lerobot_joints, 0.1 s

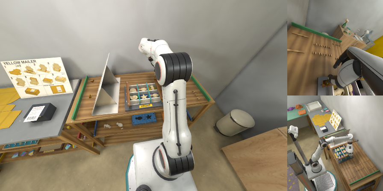R joints -2 29 79 -68 114 90, 623 -105 116, 1 0 -100, -52 -85 -1, 17, tips 28 39 177, 22 94 178, 9 62 105, -14 57 94, -30 55 85. Torso joints 389. Base. Camera 18 143 652, 63 -10 -77, -16 -99 0
{"j1.pos": -1.9, "j2.pos": 29.3, "j3.pos": 78.7, "j4.pos": -67.8, "j5.pos": 114.0, "j6.pos": 89.9, "grip.pos": 13, "thumb_x.pos": 27.9, "thumb_y.pos": 39.4, "thumb_z.pos": 176.6, "index_x.pos": 21.7, "index_y.pos": 94.2, "index_z.pos": 178.4, "middle_x.pos": 9.3, "middle_y.pos": 61.7, "middle_z.pos": 104.8, "ring_x.pos": -13.8, "ring_y.pos": 56.8, "ring_z.pos": 93.9, "little_x.pos": -30.2, "little_y.pos": 55.3, "little_z.pos": 84.5, "t1.pos": 389.4, "forward.pos": 0.0, "left.pos": 0.0, "turn_left.pos": 0.0}

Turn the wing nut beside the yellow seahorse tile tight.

{"j1.pos": -3.9, "j2.pos": 29.4, "j3.pos": 78.8, "j4.pos": -68.0, "j5.pos": 115.6, "j6.pos": 90.4, "grip.pos": 11, "thumb_x.pos": 19.9, "thumb_y.pos": 42.4, "thumb_z.pos": 175.6, "index_x.pos": 21.6, "index_y.pos": 93.7, "index_z.pos": 178.1, "middle_x.pos": 9.2, "middle_y.pos": 62.2, "middle_z.pos": 104.2, "ring_x.pos": -13.8, "ring_y.pos": 56.8, "ring_z.pos": 93.9, "little_x.pos": -29.8, "little_y.pos": 55.3, "little_z.pos": 84.6, "t1.pos": 389.3, "forward.pos": -0.2, "left.pos": -0.1, "turn_left.pos": 0.0}
